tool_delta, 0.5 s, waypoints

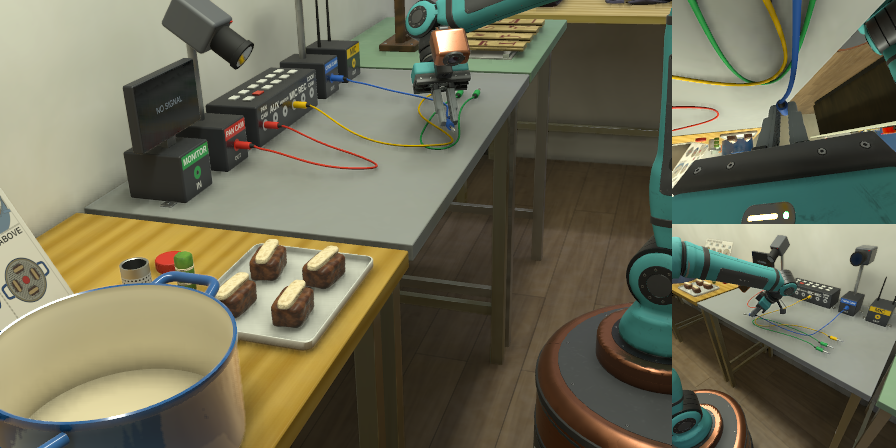R 193 520 1642, 8 71 -70, 99 1 12, 12. Camera 1439, -2 41 91, 100 6 0

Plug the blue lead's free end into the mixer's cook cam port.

R572446426551500551488
